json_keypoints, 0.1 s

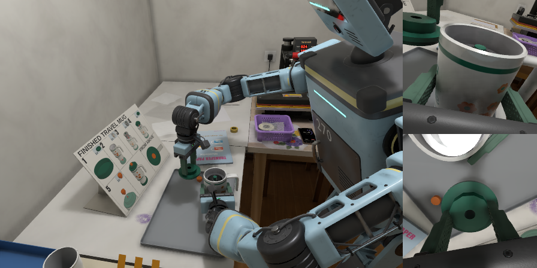R 516 -181 150, 1 0 -100, 54 84 0, 51. L 426 -122 95, -4 -99 -15, -100 4 0, 82. Base. Camera 501 615 755, -4 -86 -51, -100 7 -4
{"right": {"points": [515.1, -180.9, 269.9, 497.1, -210.7, 149.8, 535.1, -151.1, 150.1]}, "left": {"points": [430.2, -3.8, 113.0, 374.8, -120.4, 94.5, 477.0, -124.2, 94.9]}, "base": [0.0, 0.0, 0.000]}

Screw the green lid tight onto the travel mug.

{"right": {"points": [488.3, -179.5, 310.3, 474.7, -206.6, 190.3, 501.3, -152.1, 190.3]}, "left": {"points": [430.2, -3.7, 110.1, 379.8, -120.5, 91.5, 472.0, -123.9, 91.8]}, "base": [0.0, -0.1, 0.000]}
